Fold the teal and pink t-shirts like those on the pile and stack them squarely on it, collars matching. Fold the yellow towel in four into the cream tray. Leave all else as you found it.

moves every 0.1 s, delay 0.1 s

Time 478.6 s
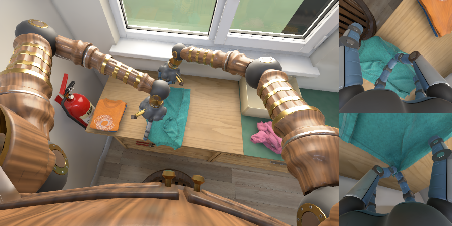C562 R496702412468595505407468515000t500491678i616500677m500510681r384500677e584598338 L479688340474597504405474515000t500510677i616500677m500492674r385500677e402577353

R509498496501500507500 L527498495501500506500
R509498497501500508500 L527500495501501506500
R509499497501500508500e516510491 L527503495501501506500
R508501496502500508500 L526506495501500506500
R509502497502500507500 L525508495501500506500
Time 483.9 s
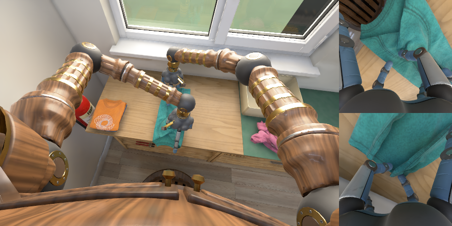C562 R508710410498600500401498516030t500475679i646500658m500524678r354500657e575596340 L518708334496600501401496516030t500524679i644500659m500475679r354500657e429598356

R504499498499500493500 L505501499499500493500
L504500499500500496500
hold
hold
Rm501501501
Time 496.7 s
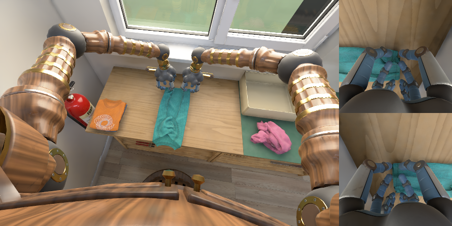C562 R537706407493600506419498441034t500473679i526500679m500527679r473500679e606588334 L500706411508600502442503581034t500527679i526500678m500473678r474500679e419583358

R500513499498501497500 L501513498499500503500
R500510499 L501510498499500503500
R500506499499500499500 L500507499500500503500
R500503499
L500502499m500499501
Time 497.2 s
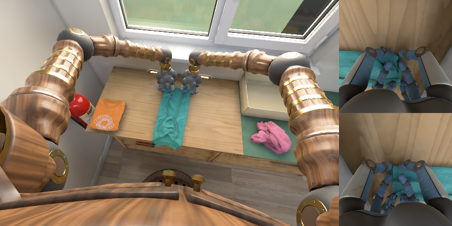C562 R537712407496600502419498442034t500473679i526500679m500526678r473500679e600592336 L501712411504600501442502581033t500527679i526500678m500474678r474500679e424587359

hold
Lm500498502
R501501499m500502501
Rt500506500i495500500m500496501r505500500 L500502499t500495500i496500500m500503501r505500500
R500502499501500499500
Rt500506500i495500500r506500500 L500503498t500495500i496500500m500503501r506500500
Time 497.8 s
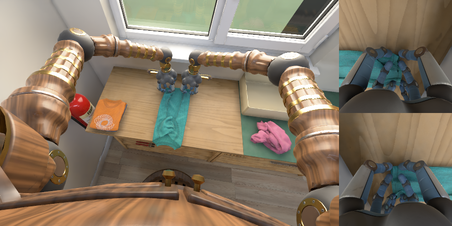C562 R537712407497600502419499442026t500477679i523500679m500523678r476500679e600592336 L501712411504600500442502581027t500523679i524500679m500477678r477500679e424587359

R500502498t500506500i495500500m500501501r506500500 Lt500495500i496500500m500503501r506500500
Rt500506500i494500500r506500500 L500502498t500495500i496500500m500498501r506500499
R500502499t500506499i494500499r506500499 Lt500495500i495500500r507499499
R499502499t500506499i494500499r507500499 L500503498t500495500i495500500r507499499
R499502498t500506499i494500499r507500499 Lt500495500i495500500r506499499
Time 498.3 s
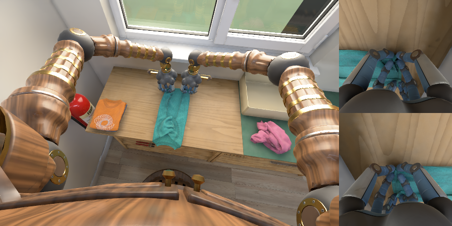C562 R537712407497600503419499442017t500485679i518499679m499522678r483500679e600592336 L501712410504600501442502581019t500516679i519500679m500478678r483501680e424587359

Rt500505500i494501500 L500502497t500495500i495500500r507499499
R499502498t500506499i494501499 Lt500495500i495500500r507499499
R498502497t500507499i498500499m501502501r502499499 L500503497t500495500i494500500r507499499
Rt500511494i484500491m501487494r517499491 L501503496t500494499i494500499r503499498
Rt500521486i470500480m501473484r531499480 Lt500493499i493500499
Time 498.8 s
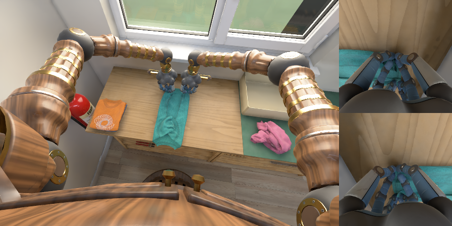C562 R536712407497600503419499442013t500489681i515501680m499522678r485502680e600592336 L501712410504600501442501581013t500510680i513500680m501478678r487500681e424587359

R499502498t500527480i460499471m501465477r541498470 Lt500492500i492500500r502500498
Rr539498471 Li492501501
Rm499470479 Lt500493498i490501499
Lt500483491i482501487m500513493r517501490
Lt500472484i468501475m500527485r530501480
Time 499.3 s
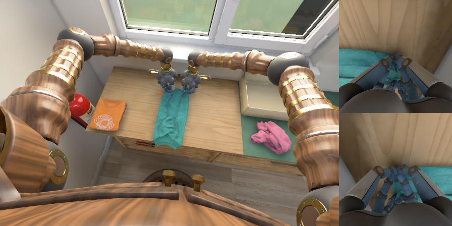C562 R536712407497600503419499442004t500491679i512502679m501515676r488502679e600592336 L501711410503600501442501581010t500508683i508498683m500479677r488499679e425586359

Lt500465477i458502464m500533477r538501471
Li459504467m499529480
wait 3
R500499500501500501500 L501501500501500499500
R500495503503500501500 L501497502502500498500
R500492506504500501500 L500494506504500497500t500469479e496497500
